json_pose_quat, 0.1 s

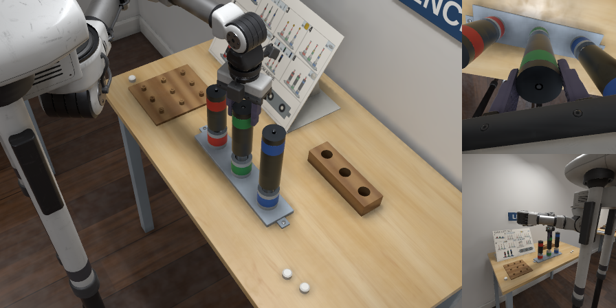R 576 -72 211, 0 0 -100, 41 -91 0, 50. Base. Camera 67 -784 1074, 37 55 -75, 83 -55 0
{"arm": {"position": [0.576, -0.072, 0.211], "rotation": [0.001, -0.978, -0.208, 0.001], "gripper": 0.050}, "base": [0.000, 0.000, 0.000]}

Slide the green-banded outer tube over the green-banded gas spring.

{"arm": {"position": [0.576, -0.072, 0.207], "gripper": 0.040}}
